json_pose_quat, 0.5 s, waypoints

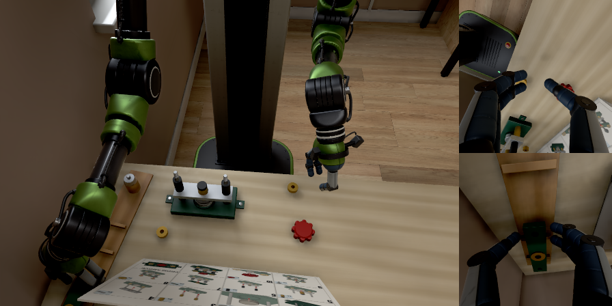R 653 -316 788, 20 -3 -98, 13 99 0, 47, tips 0 -33 145, 12 31 147, -12 31 147. L 360 219 838, 0 0 -100, 93 38 0, 28, tips 0 23 145, 12 -22 146, -12 -22 147. Base. Camera 817 53 1542, -59 -8 -80, -10 99 -2
{"right": {"position": [0.653, -0.316, 0.788], "rotation": [0.103, 0.066, 0.992, -0.008], "gripper": 0.047, "thumb": [0.000, -0.033, 0.145], "index": [0.012, 0.031, 0.147], "middle": [-0.012, 0.031, 0.147]}, "left": {"position": [0.360, 0.219, 0.838], "rotation": [0.001, -0.559, -0.829, -0.002], "gripper": 0.028, "thumb": [0.000, 0.023, 0.145], "index": [0.012, -0.022, 0.146], "middle": [-0.012, -0.022, 0.147]}, "base": [0.000, 0.000, 0.000]}

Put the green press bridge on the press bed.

{"right": {"position": [0.652, -0.316, 0.780], "rotation": [0.103, 0.061, 0.993, -0.004], "gripper": 0.038, "thumb": [0.000, -0.029, 0.145], "index": [0.012, 0.027, 0.147], "middle": [-0.012, 0.027, 0.147]}, "left": {"position": [0.359, 0.219, 0.838], "index": [0.012, -0.021, 0.146]}}
